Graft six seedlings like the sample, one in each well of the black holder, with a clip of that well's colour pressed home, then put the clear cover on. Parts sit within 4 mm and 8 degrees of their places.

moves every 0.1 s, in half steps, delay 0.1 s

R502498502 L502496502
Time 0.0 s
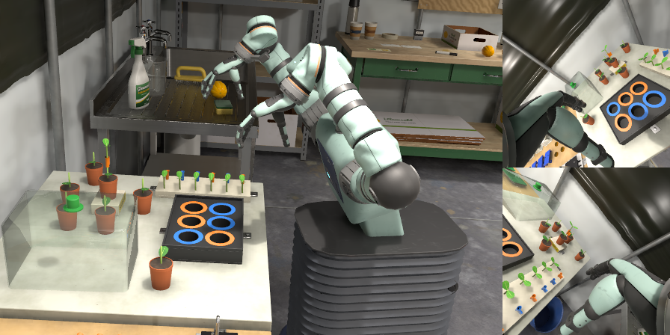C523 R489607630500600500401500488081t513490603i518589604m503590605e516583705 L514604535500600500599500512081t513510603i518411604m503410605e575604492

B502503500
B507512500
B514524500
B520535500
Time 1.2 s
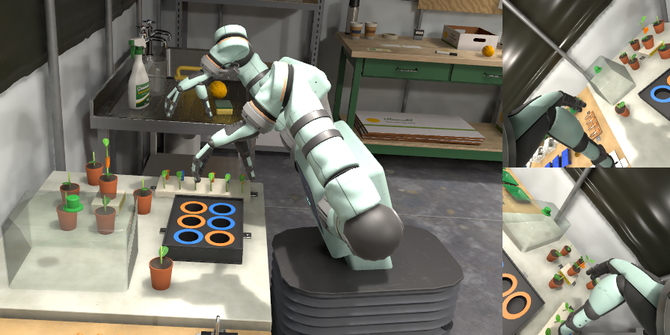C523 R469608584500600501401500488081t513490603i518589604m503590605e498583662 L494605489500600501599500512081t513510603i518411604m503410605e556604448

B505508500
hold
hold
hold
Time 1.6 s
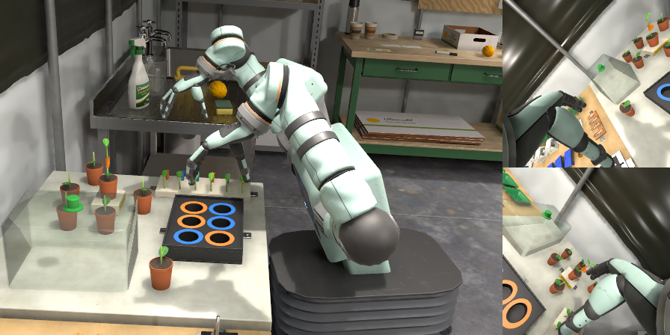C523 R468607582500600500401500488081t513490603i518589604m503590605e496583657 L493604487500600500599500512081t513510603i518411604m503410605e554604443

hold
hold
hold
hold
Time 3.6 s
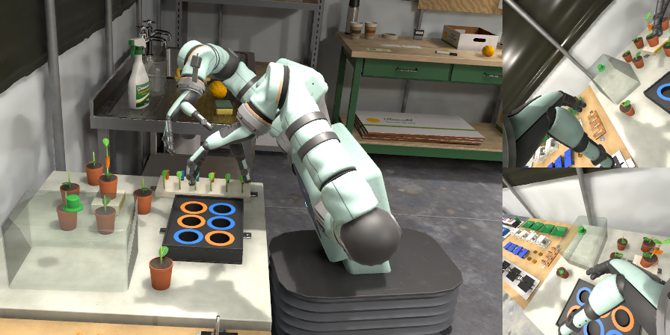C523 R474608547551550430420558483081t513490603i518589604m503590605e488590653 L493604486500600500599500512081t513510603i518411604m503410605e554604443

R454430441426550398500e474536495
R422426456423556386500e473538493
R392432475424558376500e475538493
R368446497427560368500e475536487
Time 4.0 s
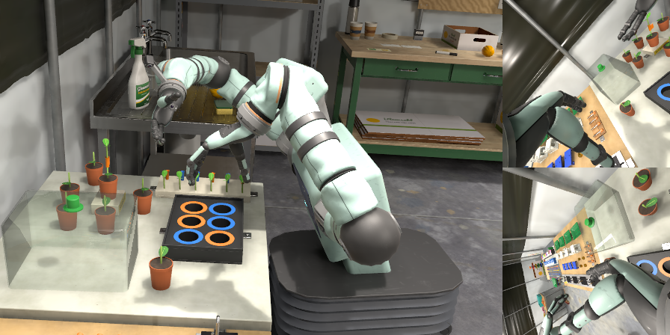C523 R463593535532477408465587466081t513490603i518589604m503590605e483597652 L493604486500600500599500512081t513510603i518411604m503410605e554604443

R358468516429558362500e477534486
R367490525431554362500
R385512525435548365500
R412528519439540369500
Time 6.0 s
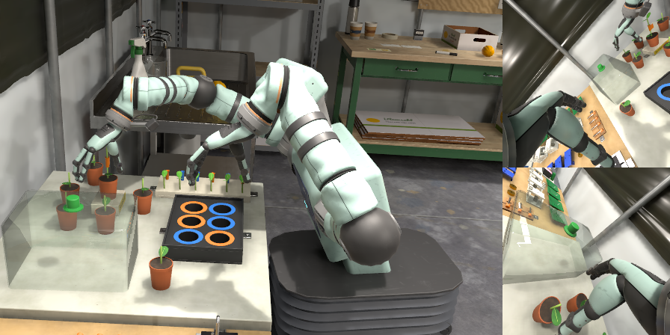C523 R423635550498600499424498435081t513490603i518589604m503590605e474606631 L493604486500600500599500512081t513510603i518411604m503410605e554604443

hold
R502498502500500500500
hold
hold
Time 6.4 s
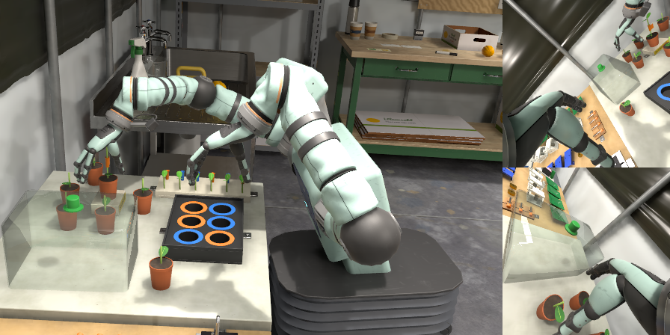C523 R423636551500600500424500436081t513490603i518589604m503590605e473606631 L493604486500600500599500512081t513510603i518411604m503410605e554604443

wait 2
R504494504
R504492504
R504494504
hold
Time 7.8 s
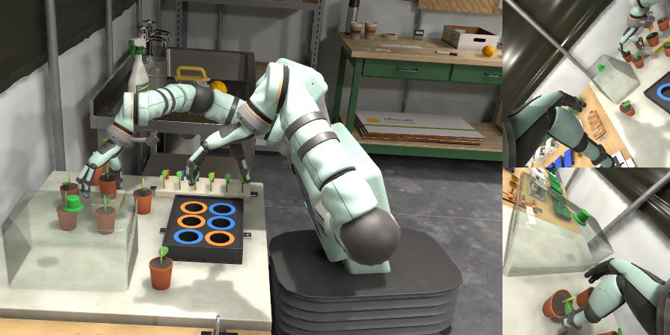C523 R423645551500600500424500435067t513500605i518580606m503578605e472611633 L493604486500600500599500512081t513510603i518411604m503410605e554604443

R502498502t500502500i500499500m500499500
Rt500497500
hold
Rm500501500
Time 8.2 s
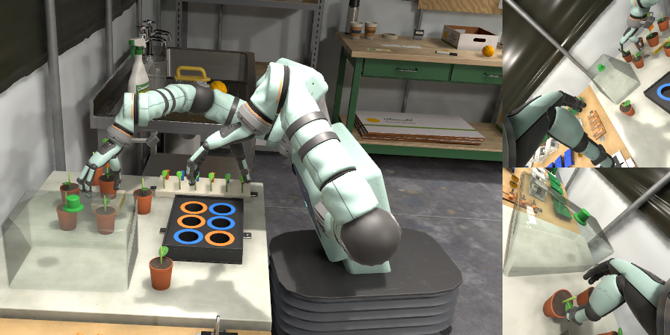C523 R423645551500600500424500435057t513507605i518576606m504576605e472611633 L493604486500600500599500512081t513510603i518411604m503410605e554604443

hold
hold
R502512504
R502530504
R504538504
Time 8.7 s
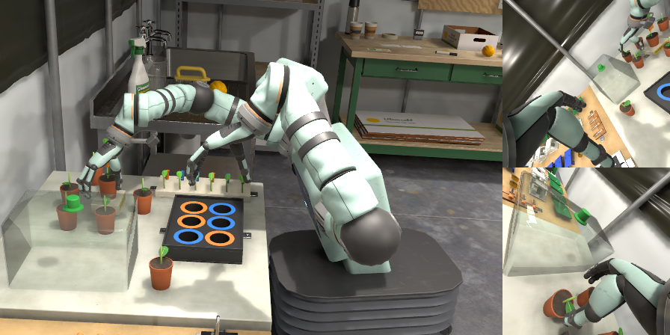C523 R423647551500600500424500435064t513501605i518578605m503577605e472611634 L493604486500600500599500512081t513510603i518411604m503410605e554604443

R504540504
R502538502
R502534502
R504528502
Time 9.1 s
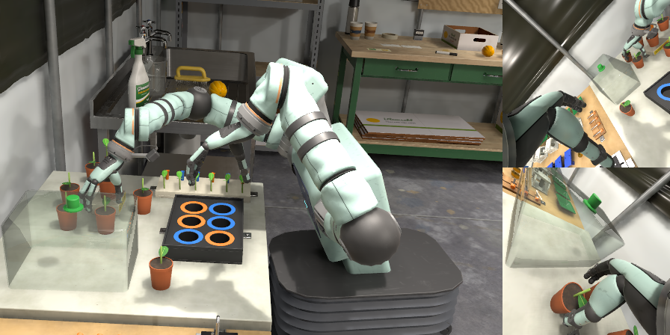C523 R423656551500600500424500436064t513501605i518578605m503577605e471616635 L493604486500600500599500512081t513510603i518411604m503410605e554604443

R504520502
R502510502
hold
hold
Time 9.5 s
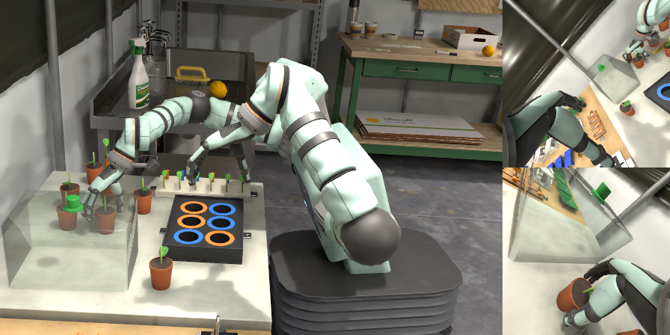C523 R424661551500600500424500435064t513501605i518578605m503577605e470618636 L493604486500600500599500512081t513510603i518411604m503410605e554604443

hold
Rt500503500i500496500m500495500
hold
Rt500503500i500496500m500495500
Rt500503500i500496500m500495500
Rt500503500i500496500m500495500
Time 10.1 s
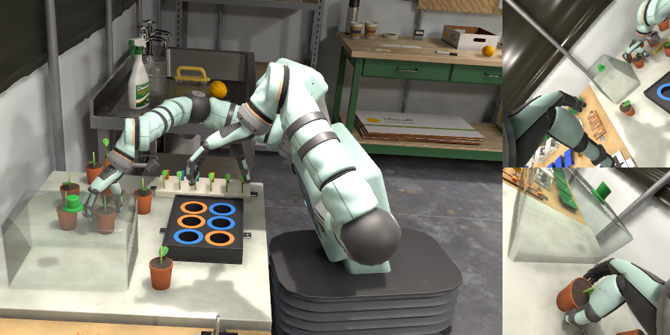C523 R423661551500600500424500435057t513504605i518574605m504572605e470618636 L493604486500600500599500512081t513510603i518411604m503410605e554604443

Rt500503500i500496500m500495500
Rt500503500i500495500m500495500
Rt500503500i500495500m500495500
Rt500504500i500495500m500495500
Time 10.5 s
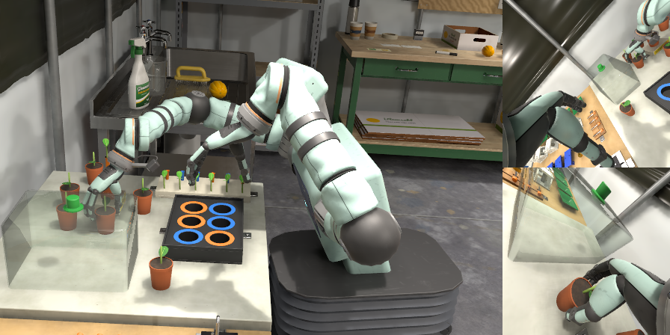C523 R423661551500600500424500435048t513507605i518568605m504566605e470618636 L493604486500600500599500512081t513510603i518411604m503410605e554604443

Ri500495500m500495500
Rt500504500i500495500m500495500
Rt500501500i500499500m500499500
Rt500506499i500498499m500499499
Rt500510499i500495499m500498499
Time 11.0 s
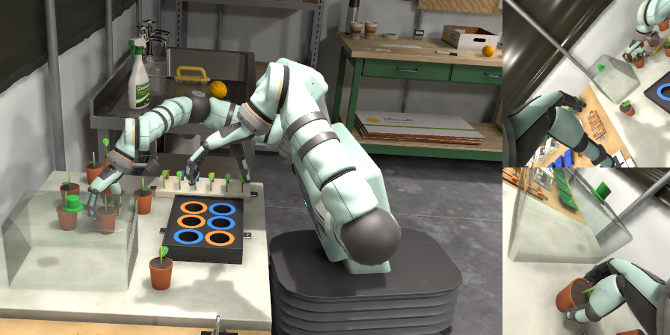C523 R423661551500600500424500435043t513508605i518564606m504562606e470618636 L493604486500600500599500512081t513510603i518411604m503410605e554604443

Rt500512499i500494499m500497499
Ri500493499
Rt501512499i500492499m500494499
hold
hold
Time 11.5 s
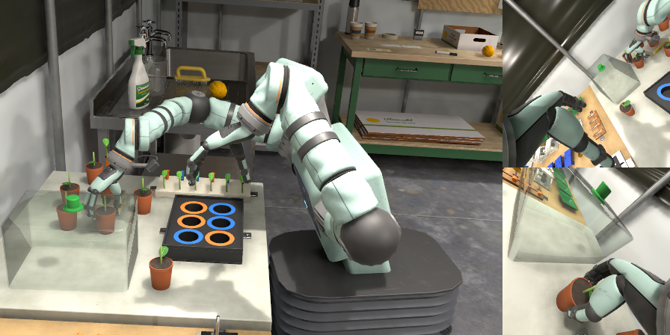C523 R423661551500600500424500435040t513510605i518564605m503562605e470618636 L493604486500600500599500512081t513510603i518411604m503410605e554604443

R504478502
R508456503
R532440503
R558434504502498500500
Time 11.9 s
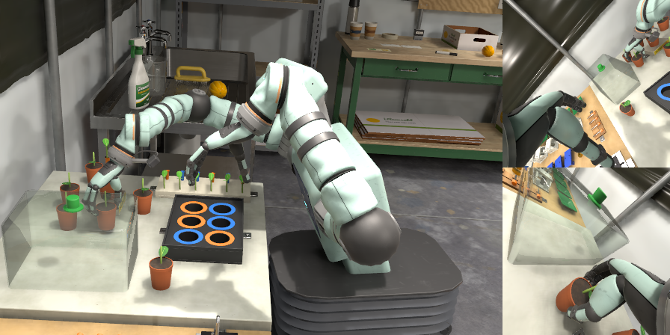C523 R424657551500600500424500435040t513510605i518563605m503562605e470616636 L493604486500600500599500512081t513510603i518411604m503410605e554604443

R568450505502484500500
R570472505500470500500
R582486506500466498500e507494529
R598490506500466498500e509490527
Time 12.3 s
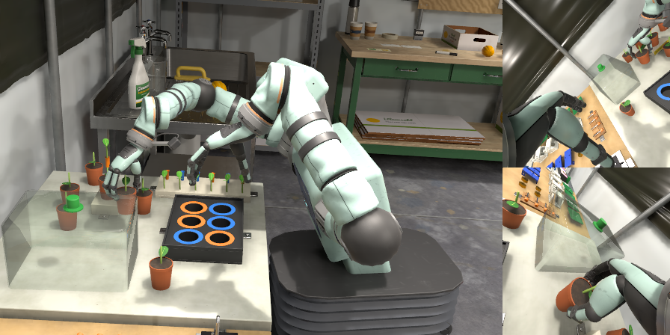C523 R437647552499600500432500427040t513510605i518563605m503562605e473610640 L493604486500600500599500512081t513510603i518411604m503410605e554604443

R608490505500468498500
R612490505500468498500
R610494507500468498500
R608494507500468498500
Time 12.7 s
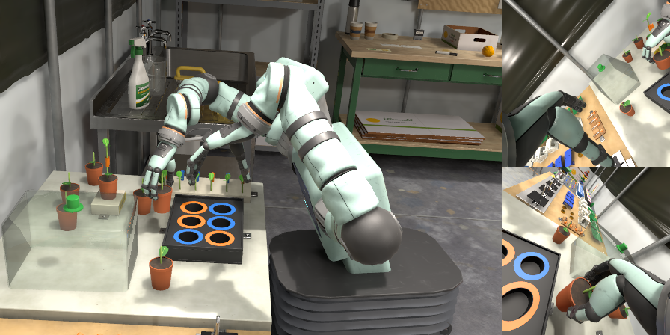C523 R460645552499600500451500413040t513510605i518563605m503562605e475608647 L493604486500600500599500512081t513510603i518411604m503410605e554604443

R600494506500466498500
R592494505500466498500
R580498504500472498500
R568504505500482498500
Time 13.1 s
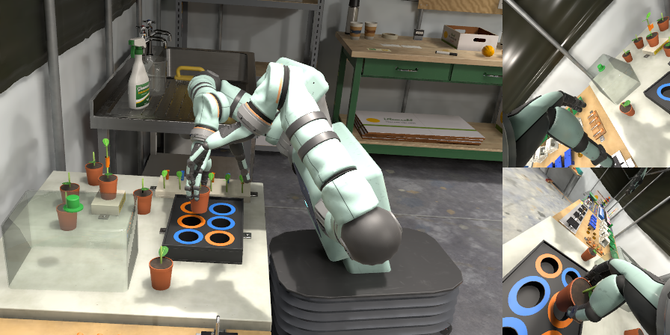C523 R481644553499600500474500403040t513510605i518563605m503562605e477606649 L493604486500600500599500512081t513510603i518411604m503410605e554604443

R550510505500490498500
R532514503
R516510502
hold
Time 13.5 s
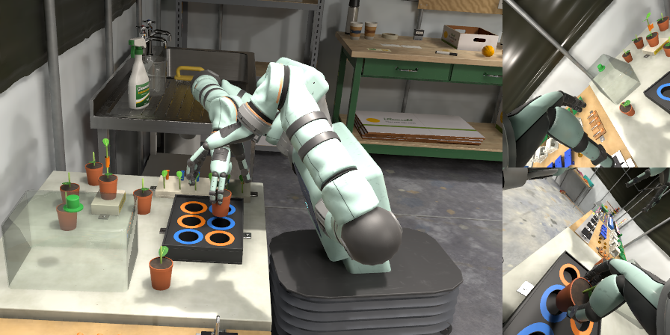C523 R492647554500600500483500402040t513510605i518563605m503562605e476606648 L493604486500600500599500512081t513510603i518411604m503410605e554604443

hold
hold
hold
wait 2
R500516502
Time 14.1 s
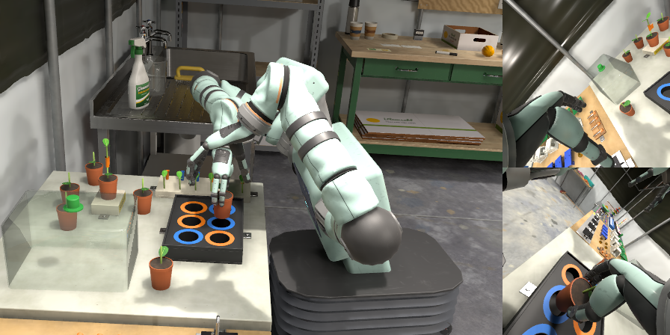C523 R493648554500600501483501401040t513510605i518563605m503562605e476606648 L493604486500600500599500512081t513510603i518411604m503410605e554604443

R500534500
R502538500
R502534502
R502530502
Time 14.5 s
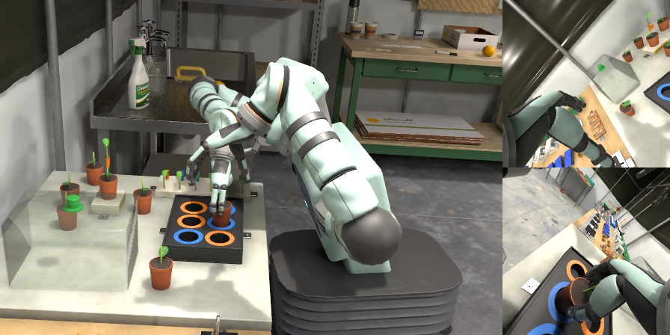C523 R492655553500600501483501401040t513510605i518563605m503562605e475610647 L493604486500600500599500512081t513510603i518411604m503410605e554604443

R502524502
R502514502
hold
hold
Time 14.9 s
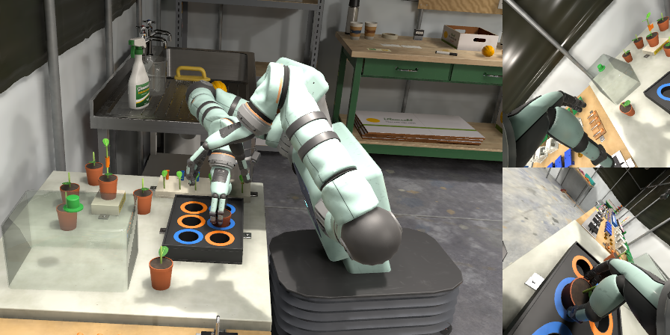C523 R492660554500600501483501401040t513510605i518563605m503562605e473614647 L493604486500600500599500512081t513510603i518411604m503410605e554604443

hold
Rt500506500i499496500m500498500
Rt500501500i500499500m500499500
Rt500499500i500501500m500501500
Rt500499500i500502500m500502500
Rt500498500i500503500m500503500
Rt500497500i500503500m500503500
Rt500494500i500508500m500510500
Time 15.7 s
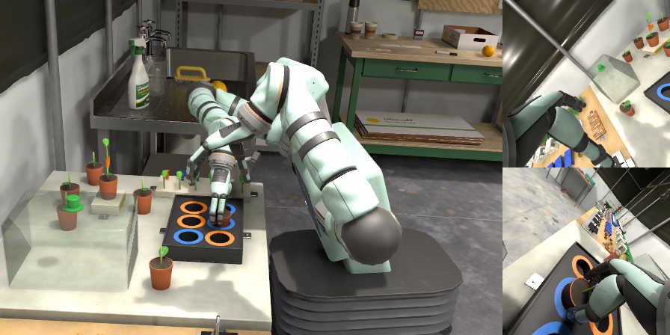C523 R492660554500600501483501401045t513507605i518566606m503564606e473614647 L493604486500600500599500512081t513510603i518411604m503410605e554604443

Rt500497500
Rt500499500
Rt500501500
hold
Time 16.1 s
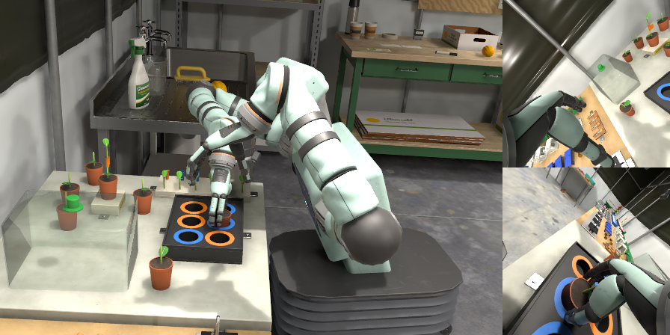C523 R492660554500600501483501401056t513504605i518573606m503574606e473614647 L493604486500600500599500512081t513510603i518411604m503410605e554604443

Rt500501500
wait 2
R502474502t500496500i500504500m500504500
R499446508
R489428525t500497500
R480422542498502500500
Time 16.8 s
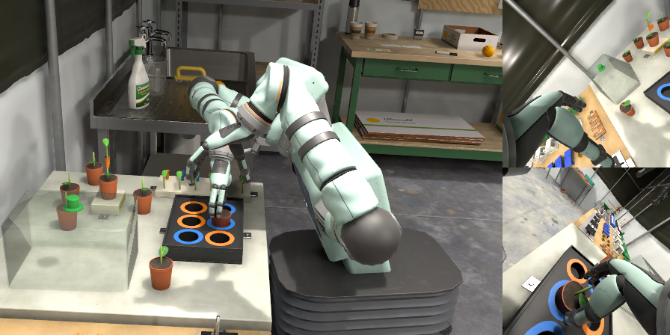C523 R492652555500600501483501401063t513502605i518577606m503577606e475610648 L493604486500600500599500512081t513510603i518411604m503410605e554604443

R472442554495512493500
R466468563491522489500
R456486576489528489500
R451494588487528489500
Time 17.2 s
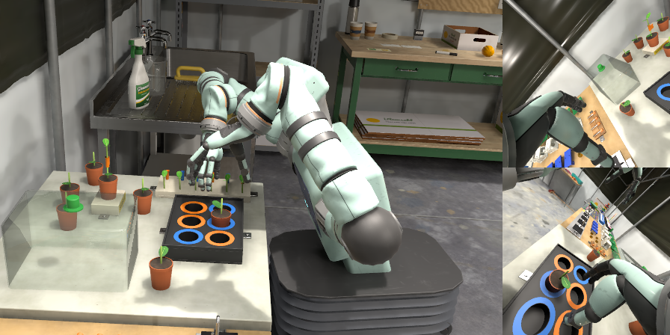C523 R485642567505600495471496404064t513501605i518577606m503578606e482608662 L493604486500600500599500512081t513510603i518411604m503410605e554604443

R448496593487528487500
R448498593489526487500
R443498591489526489500
R435498586489530489500
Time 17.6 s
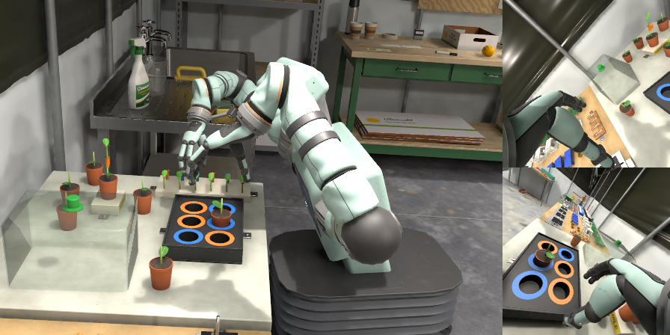C523 R473642587512598483452491413064t513501605i518577606m503578606e497613683 L493604487500600500599500512081t513510603i518411604m503410605e554604443

R426498577489530487500
R419498564487530487500
R413498549487532487500
R408500537487532487500
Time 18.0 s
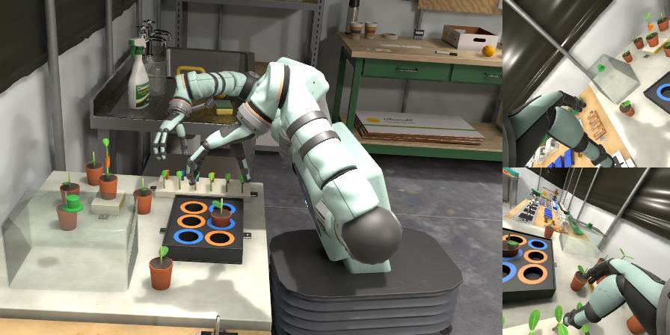C523 R456642603517594470432489428064t513501605i518577606m503578606e507616691 L493604487500600500599500512081t513510603i518411604m503410605e554604443

R401500520487532487500e464512480
R397498504487530487500e449510469
R397498490489530489500e440512458
R398498478489530491500e437512451
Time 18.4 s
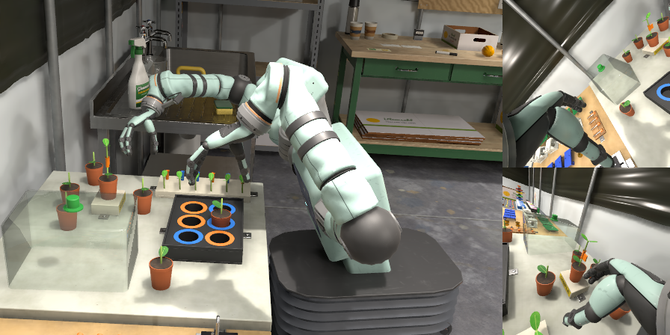C523 R433642606519588456416491447064t513501605i518577606m503578606e501618688 L493604487500600500599500512081t513510603i518411604m503410605e554604443

R400500472489528491500
R401498468489528491500
R407498468487528489500
R415500469487528489500
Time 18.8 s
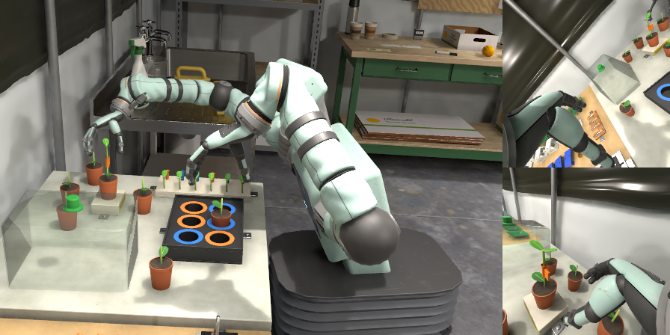C523 R410642601516582445406496466064t513501605i518577606m503578606e487621676 L492604487500600500599500512081t513510603i518411604m503410605e554604443

R424502472491526493500
R436504475492520495500
R456510479496510498500
R473514485
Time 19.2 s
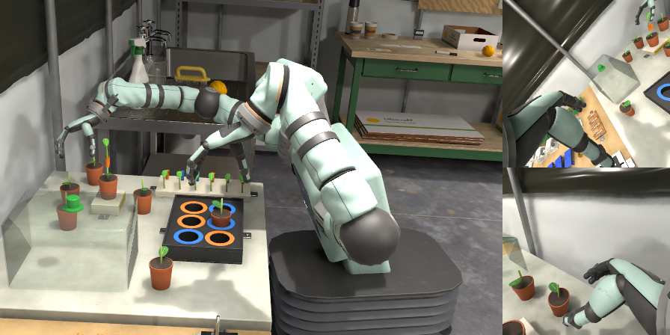C523 R394643596512577437402500482064t513501605i518577606m503578606e478623663 L493604487500600500599500512081t513510603i518411604m503410605e554604443

R489508491
hold
hold
hold
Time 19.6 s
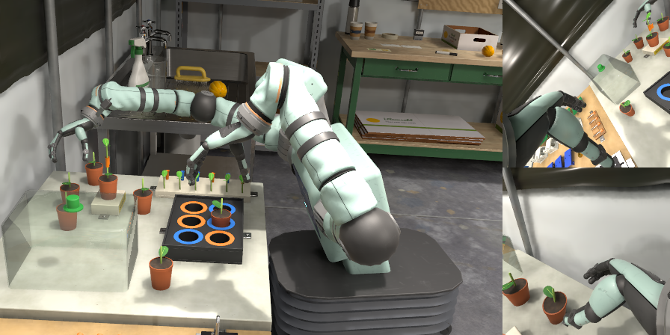C523 R391645595511577437402500482064t513501605i518577606m503578606e475625659 L493604487500600500599500512081t513510603i518411604m503410605e554604443

hold
hold
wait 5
R508514485
R509532471e495510489
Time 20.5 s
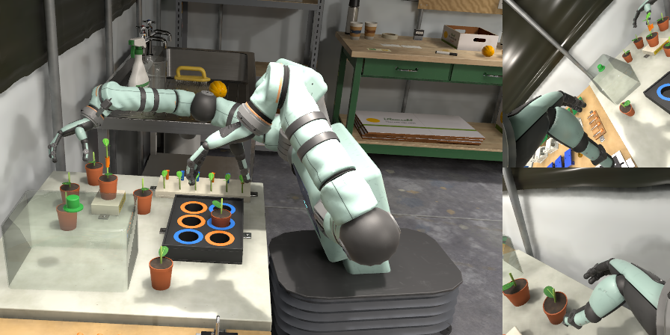C523 R391645595511577437402500482064t513501605i518577606m503578606e475625659 L493604487500600500599500512081t513510603i518411604m503410605e554604443

R510538465
R510538465
R509538469
R509534473
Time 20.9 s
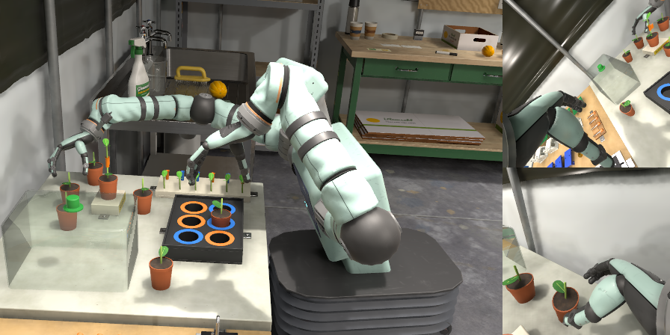C523 R393654587511577437402500482064t513501605i518577606m503578606e474627658 L493604486500600500599500512081t513510603i518411604m503410605e554604443

R509528475
R506522481
R505510488
hold
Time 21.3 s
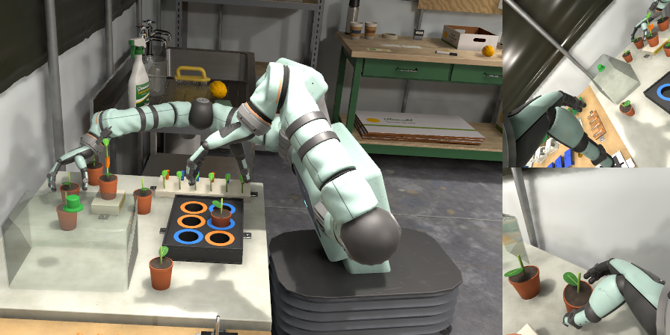C523 R394660582511577437402500482064t513501605i518577606m503578606e473630656 L493604486500600500599500512081t513510603i518411604m503410605e554604443

hold
hold
R502498502t500504500i500496500m500496500
hold
Ri500496500m500495500
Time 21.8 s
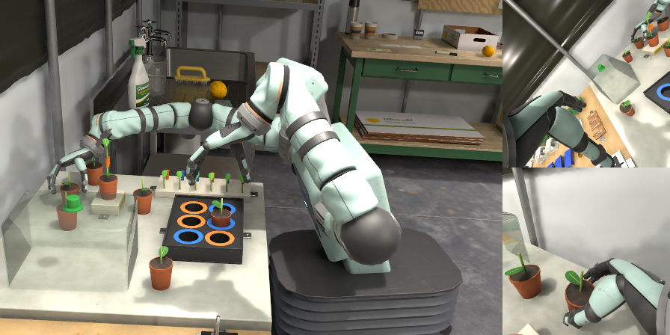C523 R394662581511577437402500482060t513503605i518575606m503576606e473630656 L493604486500600500599500512081t513510603i518411604m503410605e554604443

Rt500504500i500496500m500495500
Ri500496500m500495500
Rt500504500i500496500m500495500
Rt500503500i500496500m500495500
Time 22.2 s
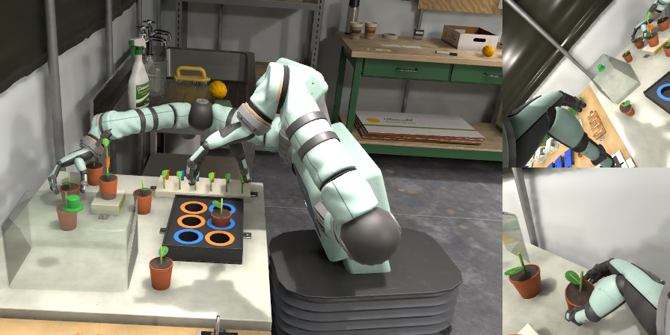C523 R394662581511577437402500482051t513507605i518571606m503570606e473630656 L493604486500600500599500512081t513510603i518411604m503410605e554604443

Rt500504500i500495500m500494500
Ri500495500m500494500
Rt500504500i500495500m500494500
Rt500499500i500494500m500499500
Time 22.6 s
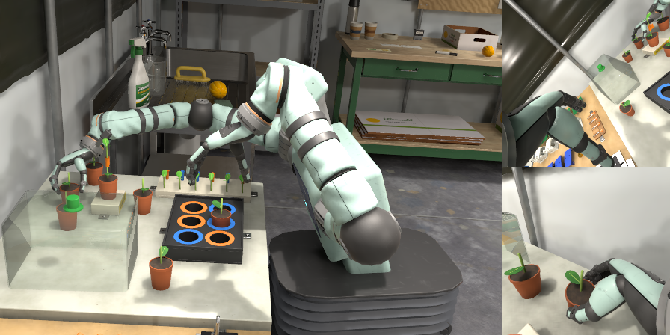C523 R394662581511577437402500482043t513509605i518566606m503564606e473630656 L493604486500600500599500512081t513510603i518411604m503410605e554604443

Rt500503500i500498500m500498499
Rt500508499i500497499m500497498
Rt500513499i500495499m500496499
R504496500
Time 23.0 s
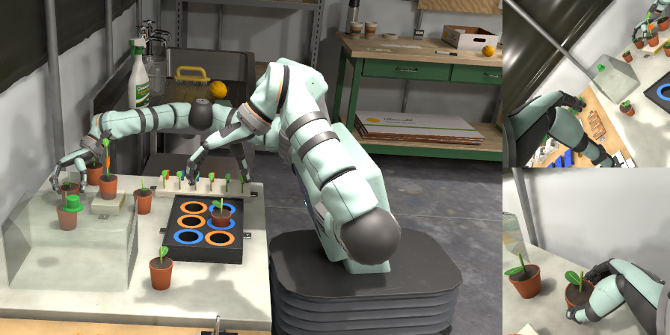C523 R394662581511577437402500482042t513509605i518564605m503563605e473630656 L493604486500600500599500512081t513510603i518411604m503410605e554604443

Rt501513499i499493499m500495499
Rm501494499
hold
hold
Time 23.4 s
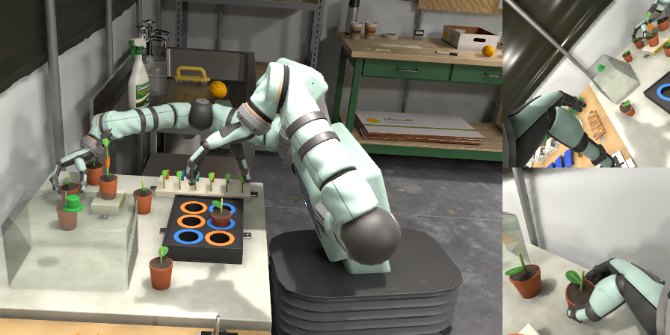C523 R394661581511577437402500482041t513510605i517564605m503563606e473630656 L493604486500600500599500512081t513510603i518411604m503410605e554604443

R502478502
R502454500
R504428498
R507408495
